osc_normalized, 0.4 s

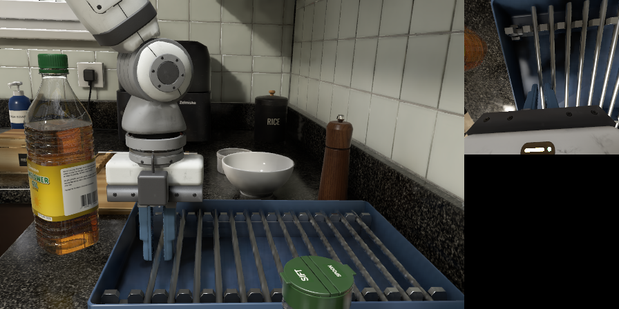R 503 227 950, 0 0 -100, 100 -3 0, 14. Base. Camera 548 -226 1199, 10 96 -26, 100 -9 3

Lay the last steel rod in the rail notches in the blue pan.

[-0.011, 0.233, 0.262, 0.021, 0.025, -0.175, 0.74, 0.000, 0.000, 0.000]
